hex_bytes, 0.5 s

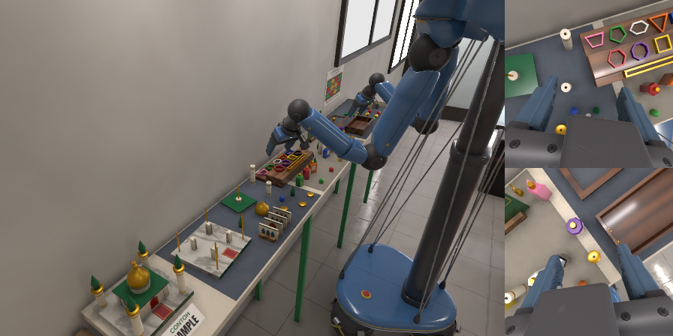R 561 608 1642, -22 89 39, 86 0 50, 70. L 98 551 1095, -24 87 44, 88 0 48, 76. Base. Camera 754, 0 50 86, 100 1 0

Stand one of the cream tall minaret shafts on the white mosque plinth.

63C810B4E77169B92B8A3BAD597A9C6A47FFA74AC6800800800
